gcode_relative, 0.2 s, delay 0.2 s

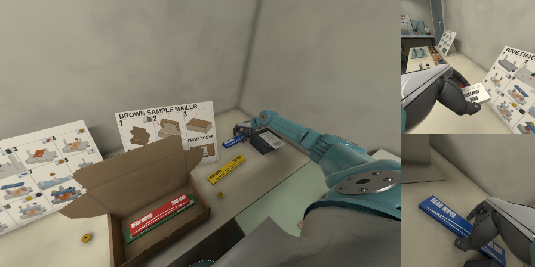R 519 -539 16, -1 11 -99, 100 1 0, 36, tips 15 12 124, 15 82 125, 6 44 74. L 438 449 196, 69 -19 -70, -26 -96 0, 29, tips 15 -16 125, 15 -75 126, 6 -45 63. Base. Head -31 42. Camera 140 -43 569, 64 -38 -67, -51 -86 0

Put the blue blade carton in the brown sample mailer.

T1 G91 G1 X0.0 Y0.0 Z0.0 A0.0 B0.0 C0.0 S24.7
T1 M100 (thumb) 0.0 1.9 0.0
T1 M100 (index) 0.0 -3.5 0.0
T2 G91 G1 X0.0 Y0.0 Z0.0 A0.0 B0.0 C0.0 S13.5
